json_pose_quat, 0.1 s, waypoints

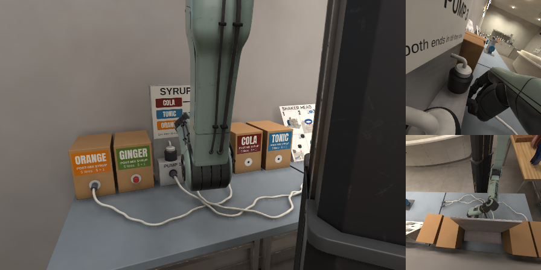R 241 -510 63, 6 -28 -96, -83 -54 10, 10, tips 15 43 148, 33 71 150, 4 73 150, -13 52 67. Base. Camera -39 344 438, 37 -89 -26, -92 -38 -1
{"arm": {"position": [0.241, -0.510, 0.063], "rotation": [0.109, 0.873, -0.466, 0.093], "gripper": 0.010, "thumb": [0.015, 0.043, 0.148], "index": [0.033, 0.071, 0.150], "middle": [0.004, 0.073, 0.150], "ring": [-0.013, 0.052, 0.067]}, "base": [0.000, 0.000, 0.000]}

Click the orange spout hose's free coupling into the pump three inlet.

{"arm": {"position": [0.235, -0.506, 0.060], "rotation": [0.106, 0.877, -0.458, 0.097], "gripper": 0.000, "thumb": [0.025, 0.086, 0.126], "index": [0.027, 0.048, 0.140], "middle": [0.006, 0.051, 0.139]}, "base": [0.001, 0.000, 0.002]}
